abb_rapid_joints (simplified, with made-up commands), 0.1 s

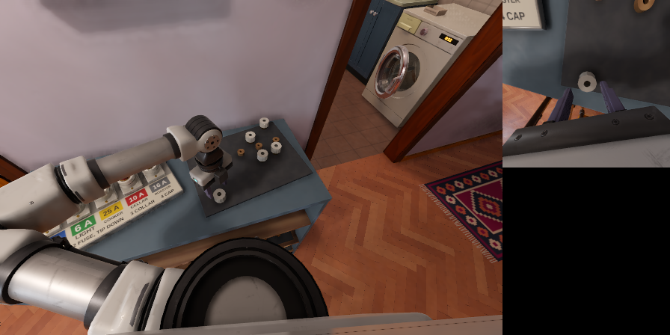R joints -81 98 95 135 88 82 -101, 570 82 886, -1 1 -100, 73 -68 -1, 51. Torso joints 637. Base. Camera 244 -5 1420, 60 -4 -80, -6 -100 0
MoveAbsJ [-80.5,97.6,94.8,134.7,87.6,82.0,-100.5], v10, fine, tool0;
g_MoveTo 51.2;
Set_torso [637.4];
Set_base [0.0,0.0,0.0];

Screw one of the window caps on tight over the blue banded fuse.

MoveAbsJ [-80.3,97.5,95.1,134.9,87.9,81.7,-103.2], v40, fine, tool0;
